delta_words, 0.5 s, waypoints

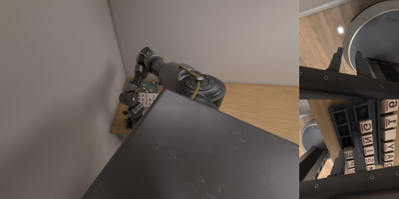R -77 684 292, 0 100 0, 7 0 100, 19. L -154 1092 -278, 0 100 -1, 53 0 85, 30. Base. Head -58 53. Camera 1571, 0 80 61, 100 0 0

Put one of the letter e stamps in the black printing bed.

R right 0 tipnear 1 open 12 L right 0 B500500500
